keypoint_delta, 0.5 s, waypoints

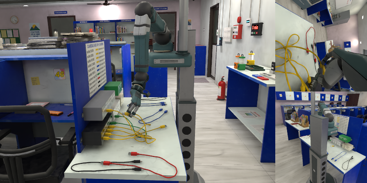R -64 400 1089, -56 81 -16, 21 -4 -98, 0, tips 19 37 105, 20 61 108, 6 45 63. Base. Camera 546, -1 24 97, 100 3 0

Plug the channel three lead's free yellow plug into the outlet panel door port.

R453476478500500506496501514t502514493i501485491m500500500 B500500500
